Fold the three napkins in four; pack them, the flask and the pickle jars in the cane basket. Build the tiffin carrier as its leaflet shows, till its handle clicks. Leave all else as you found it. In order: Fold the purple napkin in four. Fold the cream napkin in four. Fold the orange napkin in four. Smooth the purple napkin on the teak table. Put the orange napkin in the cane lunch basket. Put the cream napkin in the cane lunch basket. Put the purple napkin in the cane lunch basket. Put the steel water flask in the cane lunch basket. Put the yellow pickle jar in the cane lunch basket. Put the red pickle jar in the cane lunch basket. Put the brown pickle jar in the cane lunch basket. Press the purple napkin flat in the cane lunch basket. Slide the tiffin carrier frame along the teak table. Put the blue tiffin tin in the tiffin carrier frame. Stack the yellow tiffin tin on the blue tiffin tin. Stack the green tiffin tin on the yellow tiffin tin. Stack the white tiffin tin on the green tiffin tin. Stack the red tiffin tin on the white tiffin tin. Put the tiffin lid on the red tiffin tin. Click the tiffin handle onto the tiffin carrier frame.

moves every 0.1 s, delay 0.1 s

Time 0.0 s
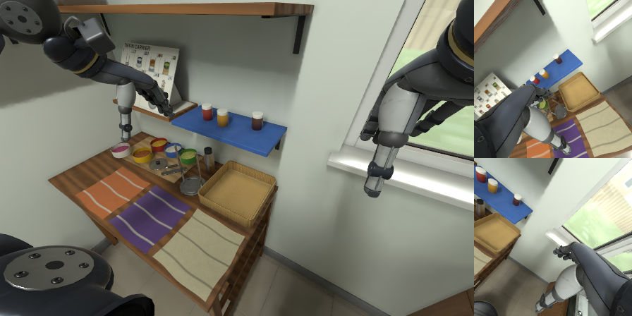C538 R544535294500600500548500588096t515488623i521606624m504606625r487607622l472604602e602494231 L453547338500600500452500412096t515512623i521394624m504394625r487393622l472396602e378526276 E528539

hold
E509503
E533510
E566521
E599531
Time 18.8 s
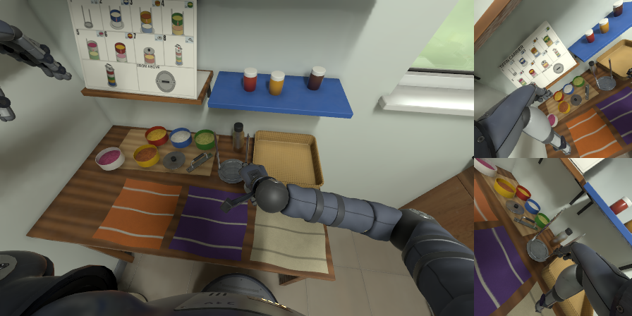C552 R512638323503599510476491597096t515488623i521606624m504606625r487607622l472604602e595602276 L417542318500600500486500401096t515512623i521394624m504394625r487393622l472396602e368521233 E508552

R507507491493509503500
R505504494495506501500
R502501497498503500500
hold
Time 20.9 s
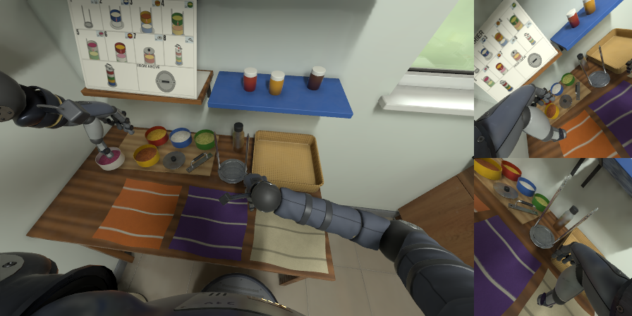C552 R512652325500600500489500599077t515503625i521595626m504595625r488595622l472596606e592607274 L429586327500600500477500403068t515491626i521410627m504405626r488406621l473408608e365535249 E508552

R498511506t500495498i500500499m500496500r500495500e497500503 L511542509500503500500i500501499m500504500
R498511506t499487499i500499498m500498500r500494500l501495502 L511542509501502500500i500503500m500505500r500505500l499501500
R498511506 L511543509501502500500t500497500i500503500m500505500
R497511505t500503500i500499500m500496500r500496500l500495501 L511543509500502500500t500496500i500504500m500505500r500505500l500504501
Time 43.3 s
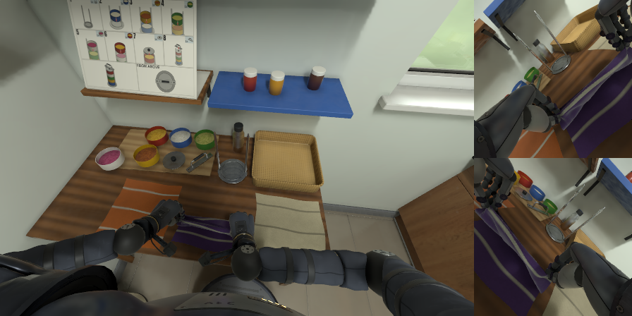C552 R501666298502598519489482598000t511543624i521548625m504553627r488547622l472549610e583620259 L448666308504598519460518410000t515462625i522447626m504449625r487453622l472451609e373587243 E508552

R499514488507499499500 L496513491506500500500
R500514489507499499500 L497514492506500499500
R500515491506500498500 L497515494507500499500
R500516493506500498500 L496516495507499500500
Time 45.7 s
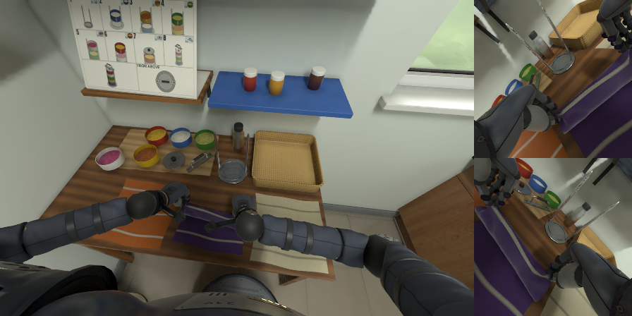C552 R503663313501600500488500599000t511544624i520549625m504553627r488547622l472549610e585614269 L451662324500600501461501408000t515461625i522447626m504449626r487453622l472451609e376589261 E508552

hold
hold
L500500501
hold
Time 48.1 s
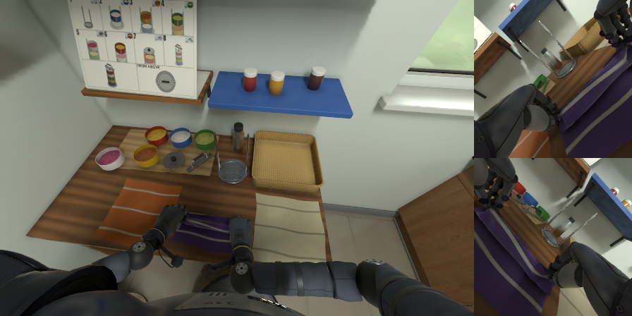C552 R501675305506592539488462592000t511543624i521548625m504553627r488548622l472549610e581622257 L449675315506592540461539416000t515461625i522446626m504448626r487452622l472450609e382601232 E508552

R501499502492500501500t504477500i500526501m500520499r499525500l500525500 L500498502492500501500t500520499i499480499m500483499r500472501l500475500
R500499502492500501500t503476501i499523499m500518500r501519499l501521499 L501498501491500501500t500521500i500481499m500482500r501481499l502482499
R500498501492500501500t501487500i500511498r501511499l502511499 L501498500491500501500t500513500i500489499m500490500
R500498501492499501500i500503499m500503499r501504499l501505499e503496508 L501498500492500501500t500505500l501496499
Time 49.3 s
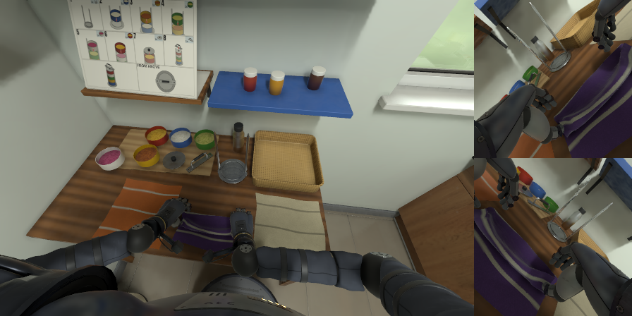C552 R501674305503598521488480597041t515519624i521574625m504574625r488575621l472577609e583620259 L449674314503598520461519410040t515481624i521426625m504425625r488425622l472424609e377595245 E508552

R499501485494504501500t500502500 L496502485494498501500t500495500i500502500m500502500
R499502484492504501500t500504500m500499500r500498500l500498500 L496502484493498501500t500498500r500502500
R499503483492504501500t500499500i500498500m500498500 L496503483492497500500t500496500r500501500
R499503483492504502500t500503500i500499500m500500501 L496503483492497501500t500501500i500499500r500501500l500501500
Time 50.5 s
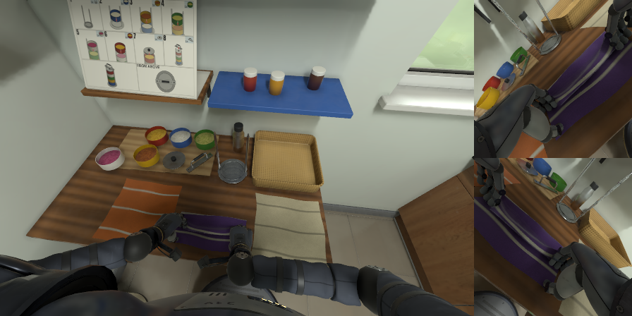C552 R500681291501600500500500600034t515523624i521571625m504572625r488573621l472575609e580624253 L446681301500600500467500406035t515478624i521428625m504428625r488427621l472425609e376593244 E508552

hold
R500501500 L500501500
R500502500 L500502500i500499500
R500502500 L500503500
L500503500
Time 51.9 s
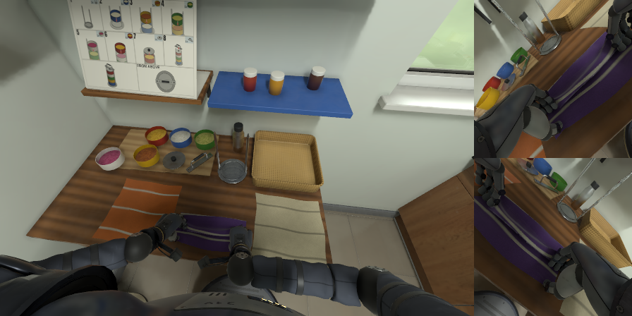C552 R500682291500600500500500600026t515525624i521567625m504566625r488567621l472567609e580624253 L446682302501600501467501406024t515473624i521434625m504434625r488435622l472433609e376594244 E508552

Rt500504500i500497500m500496500r500496500l500495500 Lt500496500i500505500r500505500l500505500
Rt500504500i500497500m500496500r500496500l500495500 Lt500496500i500506500m500505500r500505500l500505500
Rt500504500i500497500m500496500r500496500l500495500 L499504499t500496500i500505500m500505500r500505500l500505500
Rt500505500i500497500m500496500r500496500l501495500 Lt500496500i500506500m500505500r500505500l500506500
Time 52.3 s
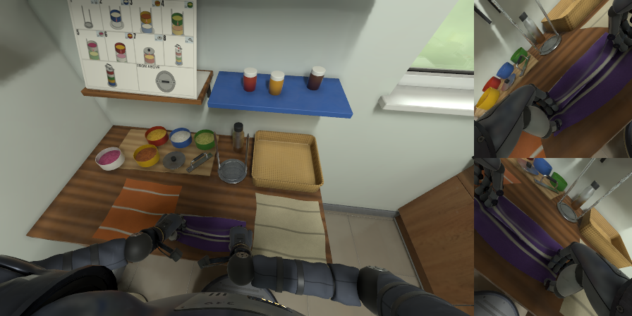C552 R500682291500600500500500600019t515528624i521563625m504561625r488562621l472561609e580624253 L446682302501600501467501406014t515468624i521439626m504440625r488441622l472439609e376594244 E508552

Rt500505500i500497500m500496500r500496500l501495500 Lt500496500i500506500m500505500r500505500l500506500
Rt500505500i500497500m500495500r500496500l500495500 L499503498t500496500i500506500m500505500r500505500l500506500
Rt500506500i500496500m500495500r500496500l500495500 Lt500496500i500506500m500505500r500505500l500506500
Rt500506500m500495500r500496500l500495500 Lt500496500i500507499m500505500r500505500l500506500
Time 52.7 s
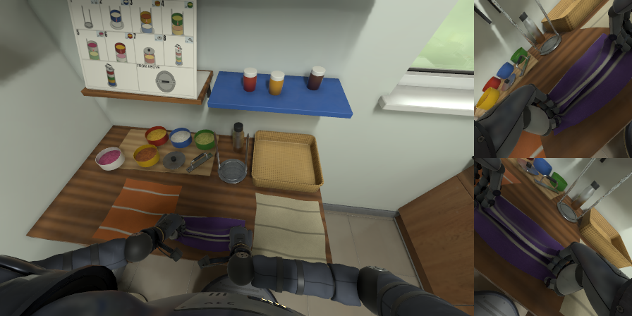C552 R500682291500600500500500600011t514532625i521560625m504556625r488557621l472555609e580624253 L446682302501600501467501406003t515464624i521446626m504446625r488447622l472446609e376594244 E508552

Rt501506500i500496500m500495500r500496500l500495500 Lt500495500i500507499m500505500r500505500l501505500
Rt501507499i500496500m500495500r500496500l500495500 Lt500495500i500506498m500505500r500505500
Rt501507499i500496500m500495500r500496500 Lt500494500m500505500
Rt500507500i500495500m500495500r500496500 Lt500493498m500502499
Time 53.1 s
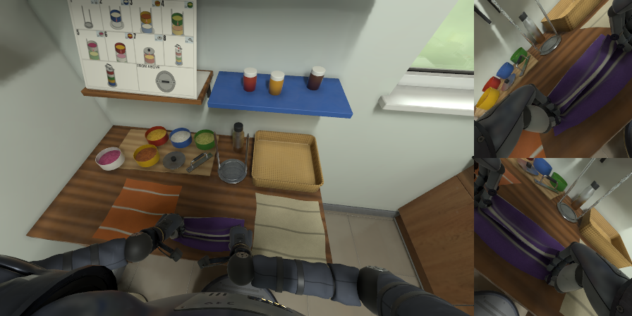C552 R500682291500600500500500600002t515536625i521557626m504550626r488552621l472549609e580624253 L446682302501600501467501406000t515463626i521449626m504450626r488453622l473451610e376594244 E508552

R500502500t500502500i500494500r500496500 Lt501487495i499508497m501503498
Ri500493499r500496500 Lt501481493i499511496m501505497
Ri500492499
Rt500507498i500497499m500499499 L499503500
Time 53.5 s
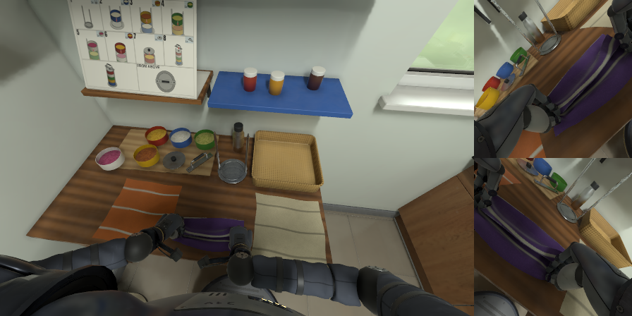C552 R500682291500600500500500600000t515538625i521551626m504547626r488548622l472548609e580624253 L446682302500600501467501406000t516463625i522449626m504450625r488453622l473451609e376594244 E508552

Rt501513496i499496498m500497498 Li498511496
Rt502518494i499495497m500496498
R501502501t502518494i499494497
hold
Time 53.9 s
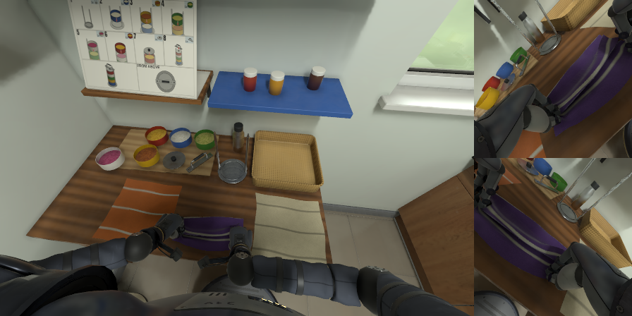C552 R500682291500600500500500600000t514541624i521548625m504546625r488547621l472548609e580624253 L446682302501600500467501406000t515463625i522449626m504450625r488453622l473451609e376594244 E508552

R501502501
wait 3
R501503500
hold
R501502501
R501502501 L499504500
hold
hold
L499503500
hold
R501503500
hold
hold
R501502501
hold
hold
R501499501 L499500500
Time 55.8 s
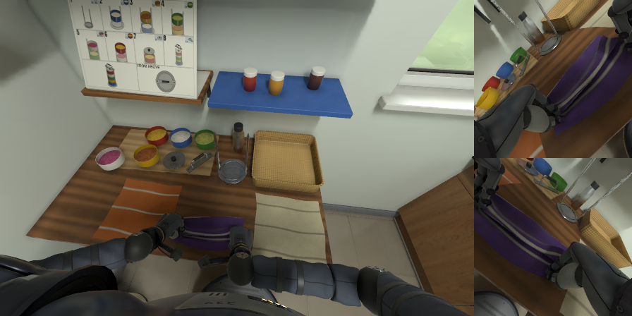C552 R500682291500600500500500600000t514542624i521548625m503546625r488547621l472548609e580624253 L446682302501600500467501406000t515463625i522449626m504450625r488453622l473451609e376594244 E508552

R501495502 L499496501
R500491503 L500492502500499501500
R500489502t503516494 L500489503
R501489502 L500489502
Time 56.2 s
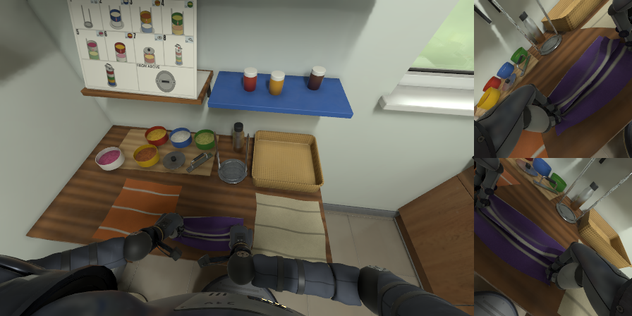C552 R500680291500600500500500600000t514542624i521548625m503546625r488547621l472548609e580624253 L446680302500600500468500405000t515463625i522450626m504451625r488453622l473451609e376593244 E508552

R501491502 L500491501
Rt501501500i500502500m501504500r500504500l500504500 L501495501
R500499500
Rt501502500
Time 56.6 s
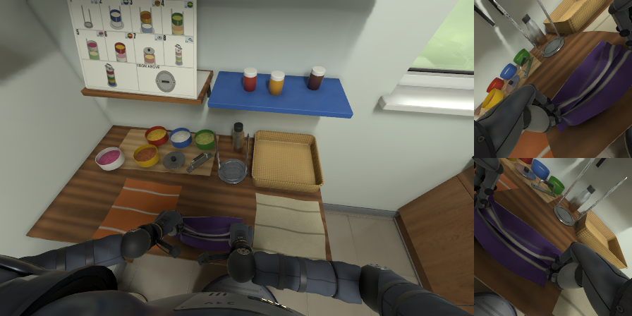C552 R500676292500600500500500600000t514541625i521549625m504548625r488549621l472550609e581623254 L446676303499600500468500405000t515463625i522450626m504451625r488453622l473451609e375591246 E508552

Rt501505499i501500500m500501500
hold
Rt501504498i500501500
Rt501503499i500502500
hold
Rt501504499i500501500
hold
hold
hold
hold
hold
hold
hold
hold
hold
Rt501503499i501502500
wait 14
R495500504499499500500t501501499i501504501m500502500r499502500l500502500
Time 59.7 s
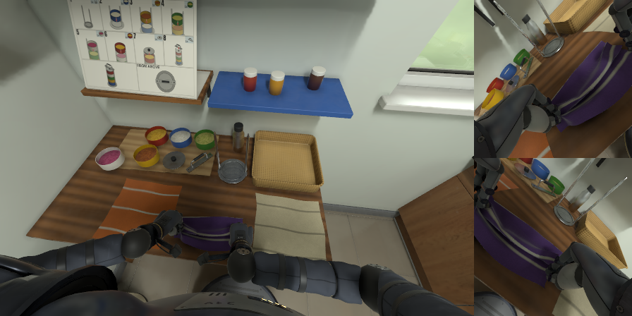C552 R500676292500600500500500600000t514540625i522549625m504550625r488551621l472552609e581623254 L446676302500600500468500405000t515463625i522450626m504451625r488453622l473451609e375591246 E508552

R490501507t500492500i501515503m500510501r499510501l498509501
R492500505499500501500t500483500i501520502m500517501r500518501l499515501
Rt501481500i500522501m500519500r501514500l500517500
Rt501487500i499517499r501511499
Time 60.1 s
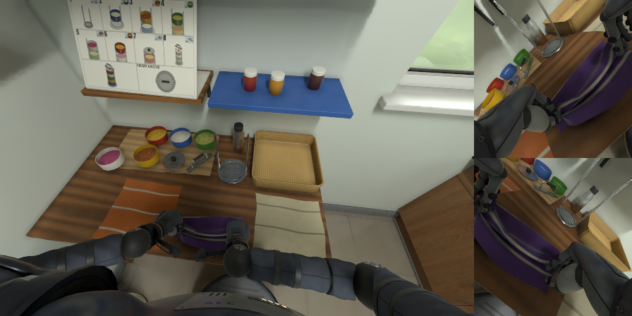C552 R498677294500600498499502600024t514527625i522565628m504565626r487566622l471566610e578624255 L447676302500600500468500405000t515463625i522450626m504451625r488453622l473451609e375591245 E508552

Ri499507498r500507499l501508499
Rl501504499 L500500500
Rm500501500
Rt500501500
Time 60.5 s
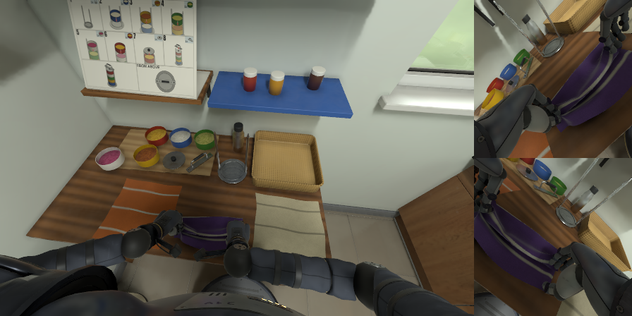C552 R498677294500600498499502600036t515521625i521572626m504572625r488573621l472574609e578624255 L446676303500600500468500405000t515463625i522450626m504451625r488453622l473451609e375591246 E508552

R500501500
R500505500
R500509500
R500510500e499500502
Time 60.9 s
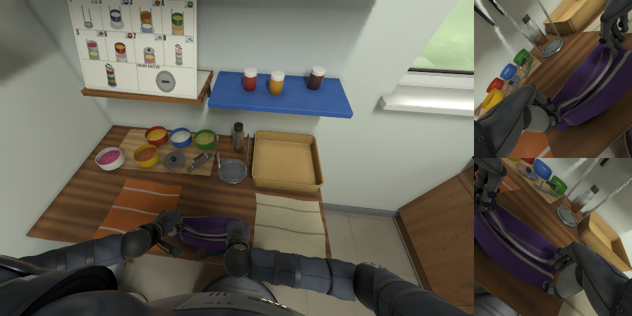C552 R498679294500600498499502600035t515522625i521572626m504572625r488573621l472574609e578624255 L446676303500600500468500405000t515463625i522450626m504451625r488453622l473451609e375591246 E508552

R500509500
R500506500
Rt500496500i500503500m500504500r500503500l500504500
R500500502
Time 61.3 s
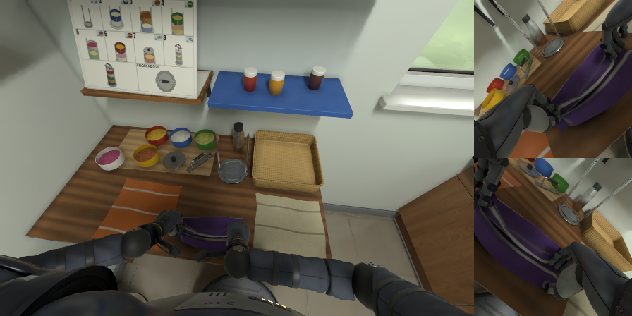C552 R498681294500600498499502600036t515521625i521573626m504573625r488573621l472575609e578624255 L446676303500600500468500405000t515463625i522450626m504451625r488453622l473451609e375591245 E508552

R500499504m500503500
R500500505t500495500i500505500m500505500r500505500l500505500
R500500505t500497500i500503500m500503500r500503500l500503500
R500500505t500493500i500508500m500507500r500508500l501505500
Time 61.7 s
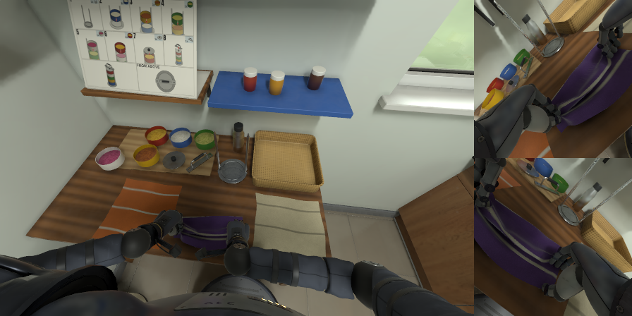C552 R498681296500600498499502600047t515516625i521577626m504578625r487578621l472581609e577623256 L446676303500600500468500405000t515463625i522450626m504451625r488453622l473451609e375591245 E508552

R500500504
Rl500503500
Rm500502500r500501500l500503500
hold
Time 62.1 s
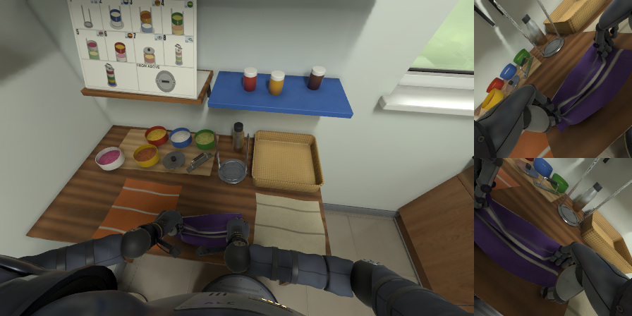C552 R498681297500600498499502600058t515511625i521583626m504583625r487584621l473586609e577623256 L446676303500600500468500405000t515463625i522450626m504451625r488453622l473451609e375591246 E508552

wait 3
R500501500
R500502500
R500502500
R500502500i499500500
R501503500
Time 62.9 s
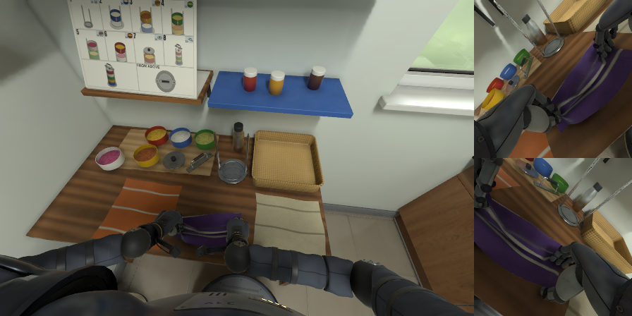C552 R497682297499600499499501600057t515511625i521583626m504583625r487584621l473586609e577623256 L446676303500600500468500405000t515463625i522450626m504451625r488453622l473451609e375591246 E508552

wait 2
Rt500504500i500496500m500496501r500496500l500495500
Rt500505500i500495500r500495500l500494500
R501503499m500495501r500495500
Rt500504500i500495500m500495500r500495500l500495500
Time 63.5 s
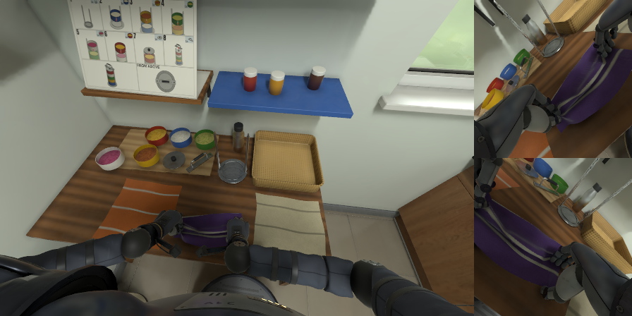C552 R497682297499600499499501600051t515514625i521580626m504580625r487580621l473581609e577623256 L446676303500600500468500405000t515463625i522450626m504451625r488453622l473451609e375591246 E508552

Rt500504500i500495500m500495500r500495500l500494500
Rt500504500i500495500m500495500r500495500
Rt500504500i500494500m500495500r500495500l500495500
Rt500505500i500494500m500495500r500495500l500495500
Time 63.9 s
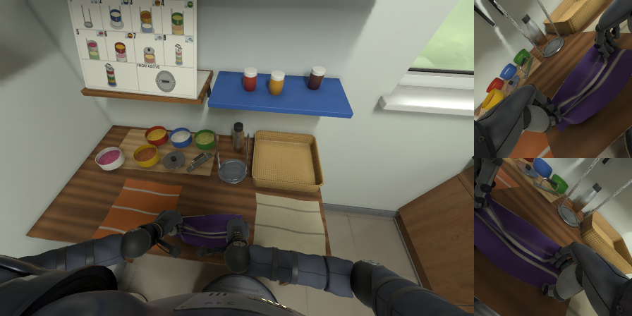C552 R497682297499600499499501600042t515518625i521576626m504575625r488574621l473575609e577623256 L446676303500600500468500405000t515463625i522450626m504451625r488453622l473451609e375591246 E508552

Rt500505500i500494500m500495500r500495500l500495500
Rt500505500i500494500m500496501r500495500l500495500
Rt500505500i500494500m500496501r500495500l500495500
Rt500505500i500494500m500495500r500495500l500495500
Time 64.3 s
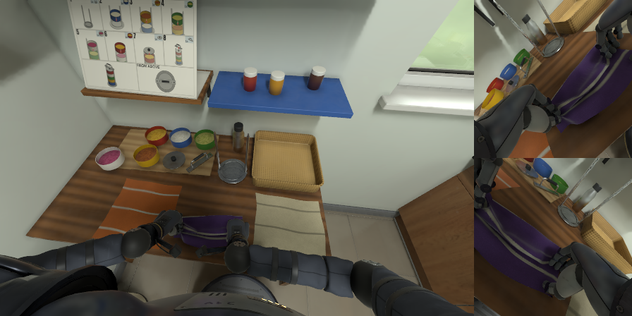C552 R497682297499600499499501600032t515523625i521570626m504569625r488569621l473569609e577623256 L446676303500600500468500405000t515463625i522450626m504451625r488453622l473451609e375591246 E508552

Rt500505500i500493500m500495500r500495500l500495500
Rt500506500i500493500m500495500r500495500l500495500
Rt500505499i500493499m500495500r500495500l500495500
R501504499t500506499i500493499m500495500r500495500l500495500
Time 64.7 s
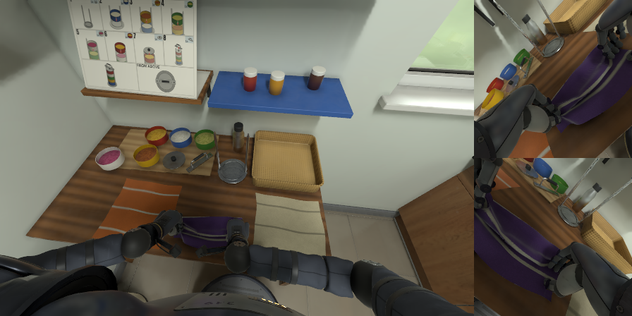C552 R497682297499600499499501600018t515530625i521563626m504563625r488562621l472562609e577623256 L446676303500600500468500405000t515463625i522450626m504451625r488453622l473451609e375591246 E508552

Rt500505500i500493500m500495500r500495500l500495500
Ri500495500m500496500r500495500l500495500
R501503498t500503500i500495500m500496500r500495500l500495500
Rt500505500i500494499m500496500r500495500l500495500
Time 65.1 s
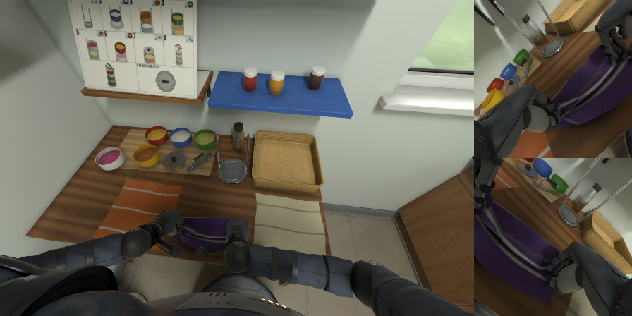C552 R497682297499600499499501600006t515535625i521556626m504557625r488556622l472556609e577623256 L446676303500600500468500405000t515463625i522450626m504451625r488453622l473451609e375591246 E508552

Rt500505500i500494500m500496501r500495500l500495500
Rt500505500i500495499m500496500r500495500l500495500
Rt500505500i500495499m500496500r500495500
R501504499t500506500m500495501
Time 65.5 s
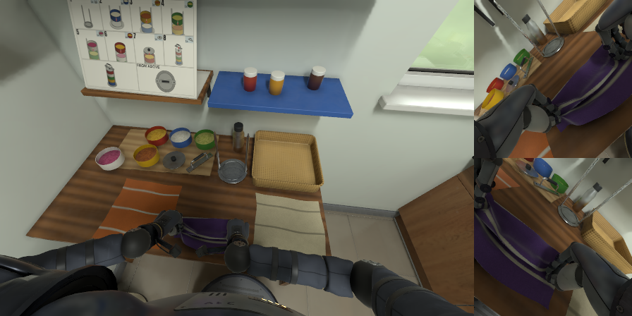C552 R497682297499600499499501600000t515539625i521550625m504551625r487550622l472550609e577623256 L446676303500600500468500405000t515463625i522450626m504451625r488453622l473451609e375591246 E508552

Rt500506499
Rt500506499i500498499m500501500
Rt501510497i499495498m500500499
R501503499t502515495i499492497m500498499
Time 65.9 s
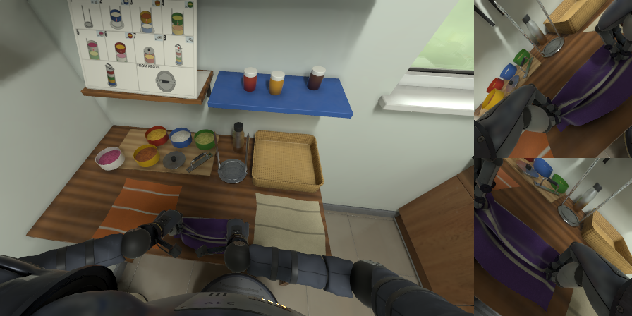C552 R497682297499600499499501600000t515541626i522550626m504548625r487547622l472549609e577624256 L446676303500600500468500405000t515463625i522450626m504451625r488453622l473451609e375591246 E508552

Rt502517493i499490496m501496498
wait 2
R501503499
Rm500497499
hold
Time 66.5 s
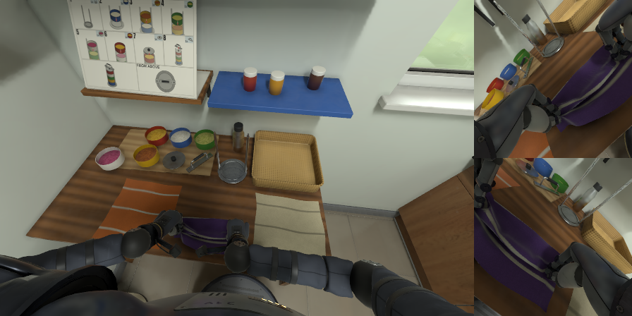C552 R497682297499600499499501600000t514543624i523549625m504547625r487547622l472549609e577624256 L446676303500600500468500405000t515463625i522450626m504451625r488453622l473451609e375591246 E508552

hold
R501504499
hold
R501503499
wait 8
R500496500
R500491499499500499500
R500488500
R500488500
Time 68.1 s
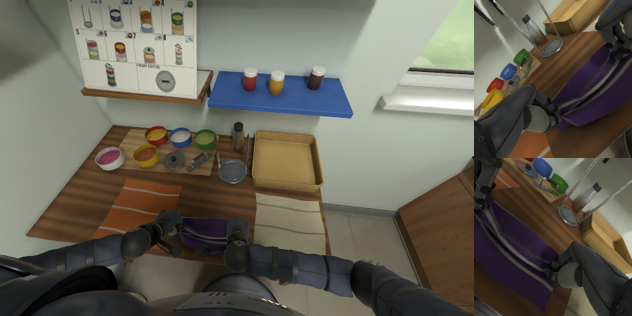C552 R497679297500600498499502600000t514544624i523549625m504548625r487547622l472549609e577623256 L446676303500600500468500405000t515463625i522450626m504451625r488453622l473451609e375591245 E508552

R501492500
hold
Rt501502499i498500500m500502500r500504500l500503500
Rl501504500
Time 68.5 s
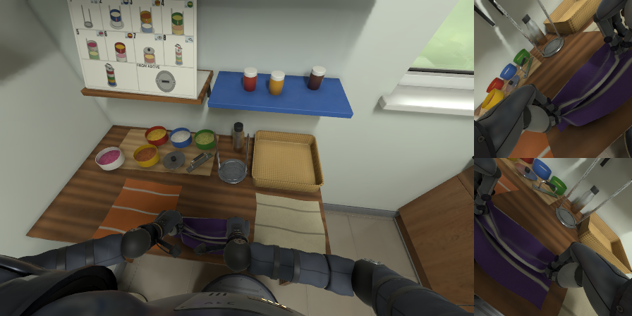C552 R498677297500600498499502600000t514544624i523549625m504548625r487547622l472549609e578623257 L446676303500600500468500405000t515463625i522450626m504451625r488453622l473451609e375591246 E508552

Rt501501500
Rt501503499
hold
Rt501503499
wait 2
Ri500499499
hold
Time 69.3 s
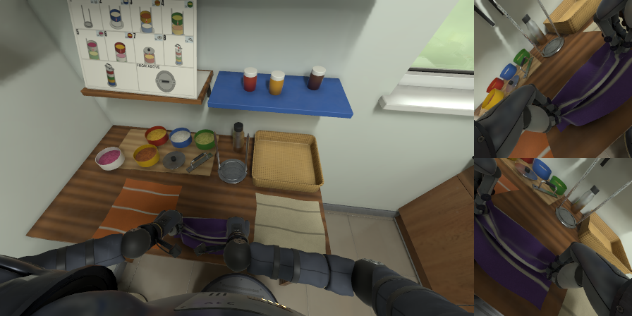C552 R498677297500600498499502600000t514542625i521551626m504550625r487551622l473553609e578623257 L446676303500600500468500405000t515463625i522450626m504451625r488453622l473451609e375591246 E508552

R500500499t501502499
R500498494t501499499i500504500m500504500r500503500l499503500
R501497488t501499499i501504500m500503500
R502496485t501489499i501515501m500512500r500510500l500511500
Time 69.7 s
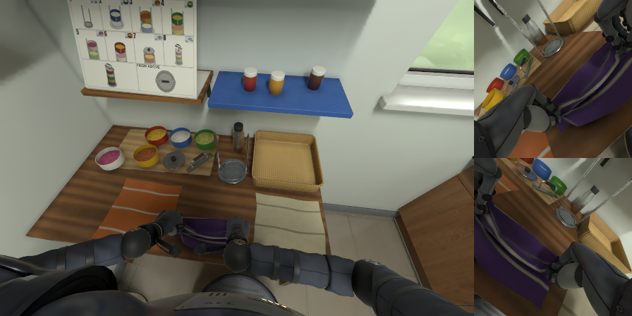C552 R498676295500600498499502600000t514540624i521550625m504551625r487552622l472554609e578624255 L446676302500600500468500405000t515463625i522450626m504451625r488453622l473451609e375591245 E508552

R502496485t501481500i501522501m500518500r500514500l500517500
R501498491i500521499m500518500l500513500
Rr500512500l500511500
Rr500508500l500506500
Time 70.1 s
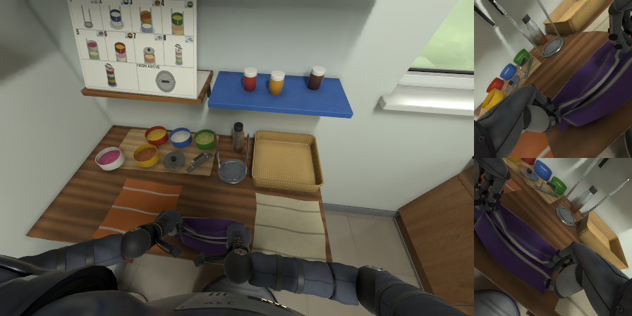C552 R498675290500600498499502600032t514523624i522570626m504569625r487566622l472570609e579624253 L446676303500600500468500405000t515463625i522450626m504451625r488453622l473451609e375591246 E508552

Ri500501500
Ri499499500
hold
hold
R500500500500497500500m500501500e503497505
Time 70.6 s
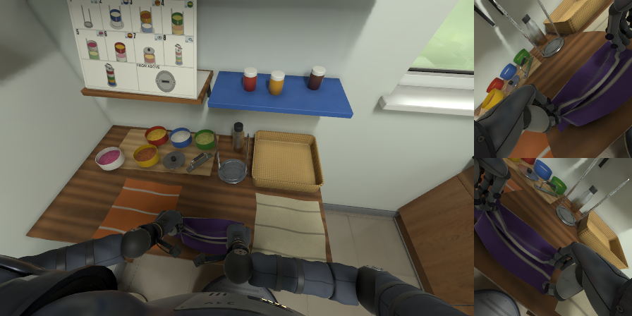C552 R498675290500600498499502600036t515521624i521572625m504572625r487573622l472575609e579624253 L446676303500600500468500405000t515463625i522450626m504451625r488453622l473451609e375591246 E508552

R499500499500493500500i500501500r500501500l500501500
R498500499500491500500
R498500499500490500500t500499500m500501500r500501500
R498500499500489500500
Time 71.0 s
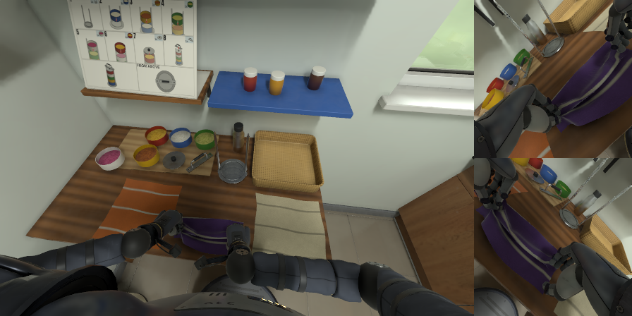C552 R497675290500600498489502599037t515521624i521573625m504573625r487573622l472575609e581622256 L446676303500600500468500405000t515463625i522450626m504451625r488453622l473451609e375591245 E508552

R499500499500488500500i500501500r500501500l501501500
R498500499500488500500m500501500
R498500499500487500500i500501500r500501500l500501500
R498501499500487500500l500501500e509491511
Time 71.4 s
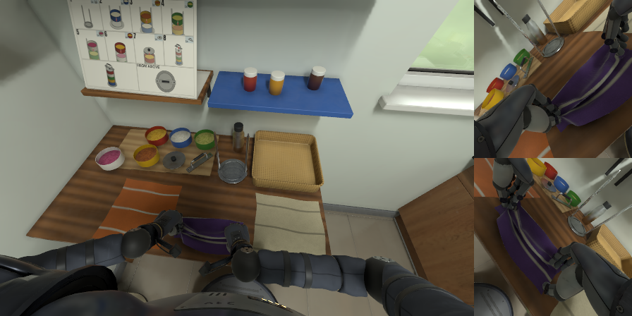C552 R497675290501600498471502596039t514520624i521574625m504574625r487574622l473576609e585620259 L446676303500600500468500405000t515463625i522450626m504451625r488453622l473451609e375591246 E508552

R498501499500486500500t501499500i500501500m500501500r500501500
R497500500500486500500l500501500
R497500499500486501500t500498500i500501500m500501500r500501500l500501500
R498500499500485501500i500501500r500501500l500501500
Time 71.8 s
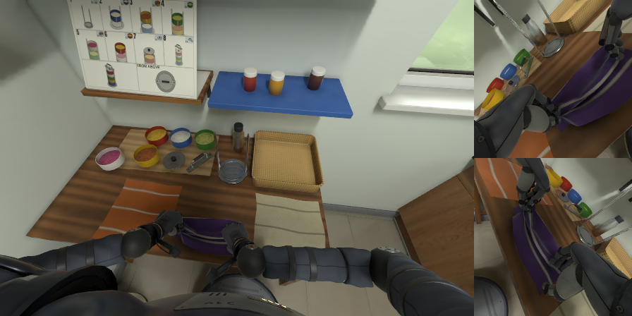C552 R495676289502600499452502588041t515519624i521575625m504575625r487575622l473577609e588616263 L446677303500600500468500405000t515463625i522450626m504451625r488453622l473451609e375591245 E508552

R498500498500485500500i500501500m500501500r500501500l500501500
R497500499500485500500t500499500i500501500r500501500l500501500
R497500499500485500500t500499500i500501500m500502500r500501500l500502500e505488516
R498500499500485500500i500501500m500501500r500501500l500501500
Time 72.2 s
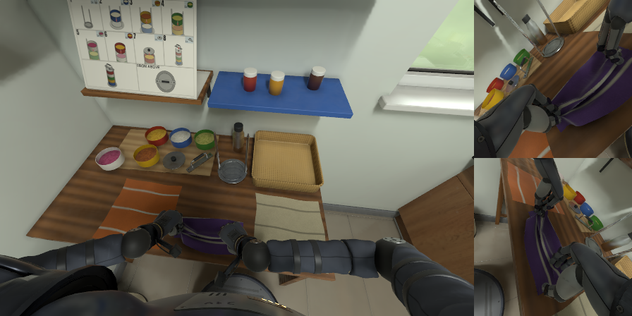C552 R494676289501600499433501574043t515518624i521576625m504576625r487576622l472578609e590612269 L446676303500600500468500405000t515463625i522450626m504451625r488453622l473451609e375591246 E508552

R498500499500485500500t500498500i500501500m500501500r500502500l500501500
R498501499499486500500t500499500i500501500r500501500
R498501499499486500500t500498500i500501500m500501500r500501500l500501500
R497500499500486501500t500499500i500501500r500501500
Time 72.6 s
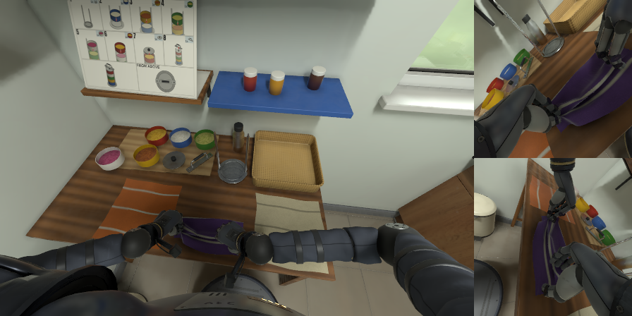C552 R493676288502600499418502558045t515517624i521577625m504577625r487578622l472579609e591607275 L446676303500600500468500405000t515463625i522450626m504451625r488453622l473451609e375591246 E508552

R497500499500486501500i500501500m500501500l500501500
R498500499500486500500i500501500m500501500l500501500
R498500499500487500500t500499500i500501500m500501500r500501500l500501500
R498500499500488500500i500501500l500501500
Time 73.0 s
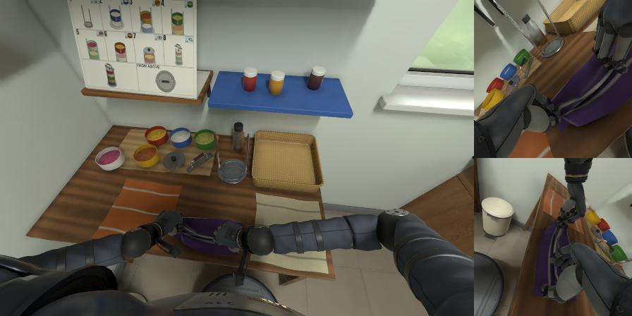C552 R492676288502600500408501539047t515516624i521578625m504578625r487579622l472580609e590601281 L446676303499600500468500405000t515463625i522450626m504451625r488453622l473451609e375591246 E508552

R498500499500488500500i500501500m500501500r500501500l500501500
R498500499500489500500e492483518
R498502500499490500500
R499510500499494500500
